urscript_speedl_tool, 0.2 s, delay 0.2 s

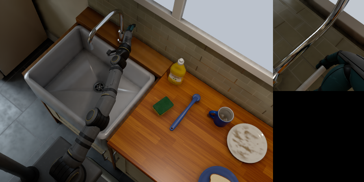R 5 1285 927, 26 62 74, 21 -78 58, 56, tips 13 7 105, 18 74 106, 4 77 105. Camera 2330, 2 91 41, 100 -3 0

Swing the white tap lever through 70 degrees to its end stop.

speedl(in_tool([0.027, -0.078, -0.070, 0.08, 0.05, -0.05]), a=5)
rq_move(58)
set_thumb([0.000, -0.008, 0.000])
set_index([0.000, 0.008, 0.000])
set_middle([0.000, 0.000, 0.000])
